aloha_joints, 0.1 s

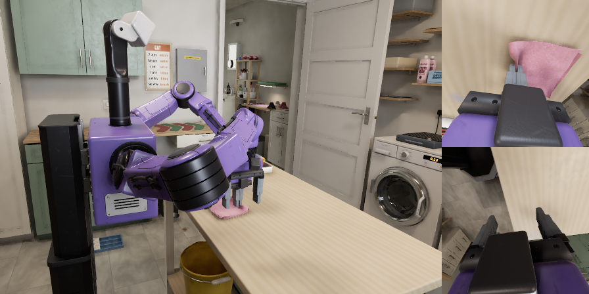R joints 158 75 42 136 -29 -114 0, 341 -264 1012, 0 0 -100, 100 4 0, 85. L joints 124 7 45 98 -36 -61 -4, 468 26 860, 0 0 -100, -99 -12 0, 3. Torso joints 697. Base. Camera -8 -959 1357, 37 90 -24, 93 -37 2
[2.169, 0.128, 0.778, 1.707, -0.635, -1.066, -0.062, 0.04, 2.749, 1.304, 0.741, 2.371, -0.503, -1.985, 0.004, 0.91, 0.697, 0.000, 0.000, 0.000]

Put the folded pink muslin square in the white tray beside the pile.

[2.213, 0.137, 0.795, 1.717, -0.580, -1.120, -0.050, 0.00, 2.750, 1.305, 0.741, 2.371, -0.503, -1.986, 0.004, 0.91, 0.697, 0.000, 0.000, 0.000]
